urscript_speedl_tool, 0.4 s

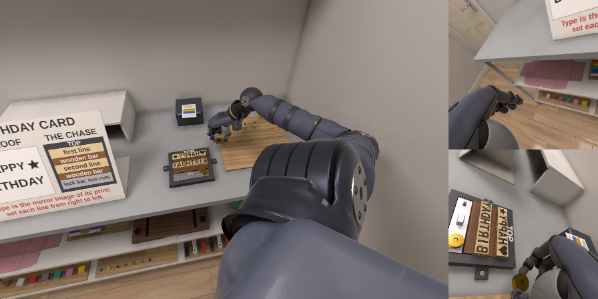R -19 577 561, 1 100 0, -96 1 29, 10, tips 14 31 124, 15 65 125, 6 45 63, -10 43 56, -22 42 51. L -600 556 1, 0 100 0, 87 0 -49, 96, tips 15 12 123, 21 -106 124, 4 -106 125, -13 -107 122, -28 -104 102. Base. Head -60 48. Camera 655, 0 75 67, 100 0 0

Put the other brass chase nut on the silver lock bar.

speedl(in_tool([0.103, 0.086, 0.006, 0.00, 0.00, -1.23]), a=5) # right
rq_move(255) # right
set_thumb([0.000, 0.000, 0.000]) # right
set_index([0.000, 0.000, 0.000]) # right
set_middle([0.000, 0.000, 0.000]) # right
set_ring([0.000, 0.000, 0.000]) # right
set_little([0.000, 0.000, 0.000]) # right
speedl(in_tool([0.000, 0.000, 0.000, 0.00, 0.00, 0.00]), a=5) # left
rq_move(0) # left
set_thumb([0.000, 0.000, 0.000]) # left
set_index([0.000, 0.000, 0.000]) # left
set_middle([0.000, 0.000, 0.000]) # left
set_ring([0.000, 0.000, 0.000]) # left
set_little([0.000, 0.000, 0.000]) # left
set_base([0.000, 0.000, 0.000])
set_head([0.00, 0.00])
